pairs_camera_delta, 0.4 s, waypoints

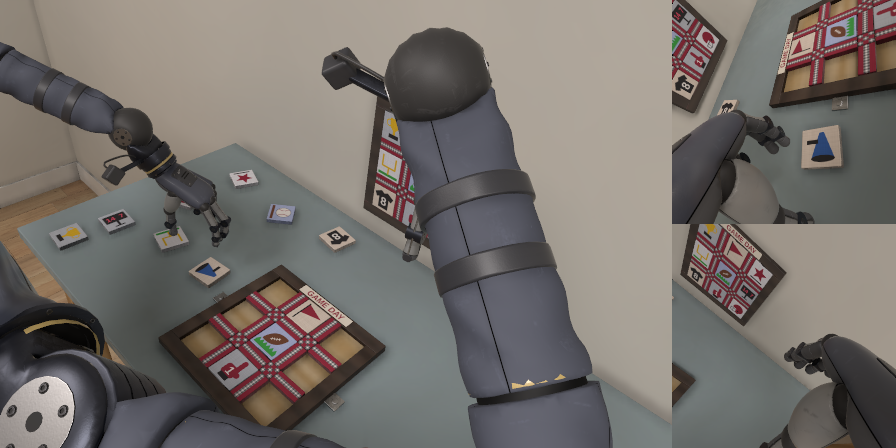R 113 0 566, -7 78 62, 64 -44 63, 96, tips 15 -12 123, 21 106 124, 4 106 125, -13 107 122, -28 104 102. L -266 18 1004, -7 78 62, -98 -18 10, 72, tips 15 -3 125, 24 -90 126, 6 -90 125, -10 -40 66, -22 -39 59. Camera 721, 7 -78 -62

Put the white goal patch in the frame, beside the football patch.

R: position x=+0 y=+0 z=+0 rotation rx=+0.0 ry=+0.0 rz=+0.0 thumb thumb_x=+0 thumb_y=+0 thumb_z=+0 | L: position x=-36 y=-20 z=+25 rotation rx=-1.8 ry=+19.8 rz=+15.8 thumb thumb_x=+0 thumb_y=+0 thumb_z=+0 index index_x=+0 index_y=+0 index_z=+0 middle middle_x=+0 middle_y=+0 middle_z=+0 ring ring_x=+0 ring_y=+0 ring_z=+0 little little_x=+0 little_y=+0 little_z=+0
